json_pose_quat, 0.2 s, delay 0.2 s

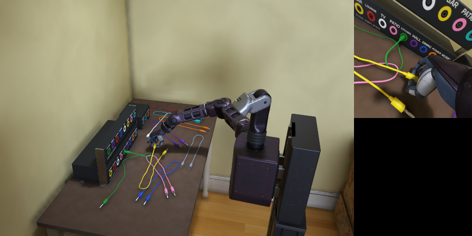R 572 -365 32, 0 20 -98, 100 0 0, 3, tips 14 28 90, 17 48 91, 6 38 53, -8 35 47, -18 35 43. Base. Camera 44 1069 1054, 24 -84 -48, -96 -28 1
{"arm": {"position": [0.572, -0.365, 0.032], "rotation": [0.073, -0.702, -0.705, -0.072], "gripper": 0.003, "thumb": [0.014, 0.028, 0.090], "index": [0.017, 0.048, 0.091], "middle": [0.006, 0.038, 0.053], "ring": [-0.008, 0.035, 0.047], "little": [-0.018, 0.035, 0.043]}, "base": [0.000, 0.000, 0.000]}

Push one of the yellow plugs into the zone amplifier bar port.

{"arm": {"position": [0.572, -0.364, 0.044], "gripper": 0.000, "thumb": [0.018, 0.044, 0.081], "index": [0.019, 0.033, 0.081], "middle": [0.006, 0.037, 0.054], "ring": [-0.009, 0.036, 0.047]}}
